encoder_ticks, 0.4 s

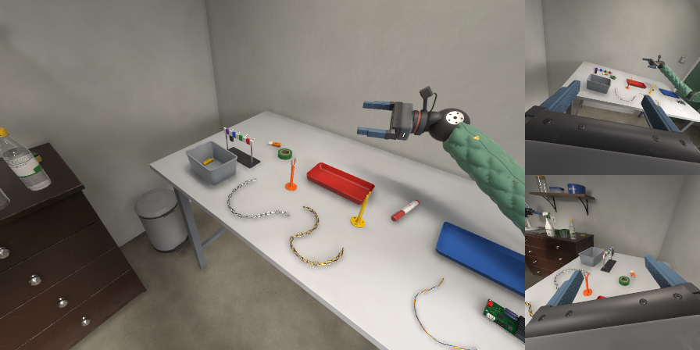R joints 33 56 -19 107 -56 47 -68, 787 -317 259, 42 91 -7, 88 -38 30, 110. L joints -11 41 51 131 -67 68 -26, 494 507 296, 69 -72 -7, -72 -69 6, 110. Torso joints 573. Camera 144 -1 545, 79 -1 -62, -1 -100 0
2427,2686,1834,3266,1413,2581,1278,110,1925,2512,2634,3543,1289,2825,1749,110,573

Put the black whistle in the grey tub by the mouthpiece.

2424,2685,1836,3266,1412,2581,1276,110,1924,2510,2632,3543,1287,2825,1746,110,601
